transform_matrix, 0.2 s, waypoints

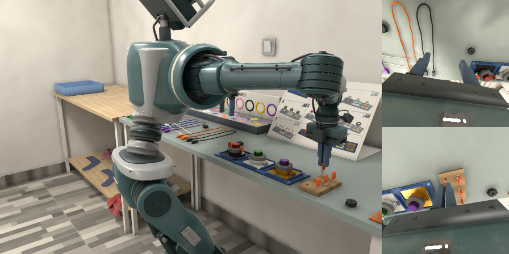R 408 -334 66, 0 0 -100, 18 -98 0, 5. L 381 198 130, -1 0 -100, 1 -100 0, 70. Base. Camera -372 -1037 456, 41 87 -26, 90 -43 -3
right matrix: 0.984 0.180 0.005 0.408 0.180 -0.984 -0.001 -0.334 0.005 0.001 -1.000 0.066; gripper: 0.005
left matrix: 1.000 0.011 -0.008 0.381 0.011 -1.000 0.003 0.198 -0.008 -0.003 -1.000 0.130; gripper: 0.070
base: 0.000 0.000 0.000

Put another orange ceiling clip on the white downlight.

right matrix: 0.984 0.180 0.003 0.404 0.180 -0.984 -0.001 -0.325 0.003 0.001 -1.000 0.095; gripper: 0.000
